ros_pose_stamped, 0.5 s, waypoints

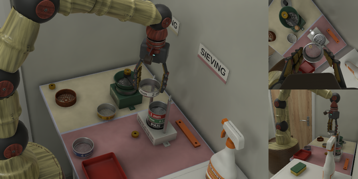R 559 27 242, -1 1 -100, 69 -73 -1, 79. Camera -75 -809 1088, 43 64 -64, 86 -51 7
pose: {position: {x: 0.5591, y: 0.0267, z: 0.2423}, orientation: {x: -0.930, y: -0.369, z: 0.002, w: 0.004}}
gripper: {position: 0.0787}

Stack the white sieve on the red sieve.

pose: {position: {x: 0.6072, y: 0.0159, z: 0.1707}, orientation: {x: -0.930, y: -0.368, z: 0.003, w: -0.001}}
gripper: {position: 0.0748}
